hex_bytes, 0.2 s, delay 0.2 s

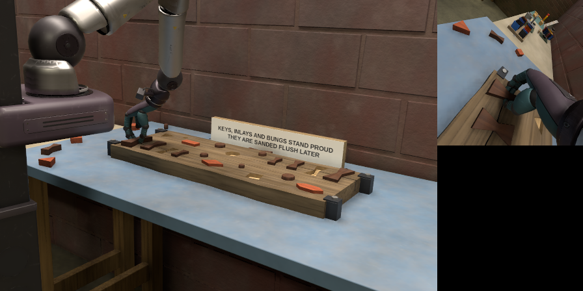R -247 387 1454, -1 100 3, -86 -3 51, 16, tips 15 32 124, 24 64 125, 6 63 126, -10 43 56, -22 42 51. Base. Camera 444, 1 27 96, 100 -3 0

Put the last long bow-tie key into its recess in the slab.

80285779B8137FD803C2D8008008008008008008008008008017FE8148047F380E800800800
